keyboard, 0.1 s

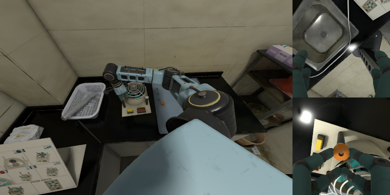R -146 525 421, 13 99 7, -45 0 89, 19, tips 19 -17 130, 19 18 131, -19 4 126, -19 -6 126. L -395 269 -247, 0 100 0, 67 0 74, 112, tips 19 66 131, 19 -66 131, -19 -66 131, -19 66 131. Base. Head -48 51. Camera 637, 0 78 62, 100 0 0

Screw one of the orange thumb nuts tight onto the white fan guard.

R> s1 e6 x15
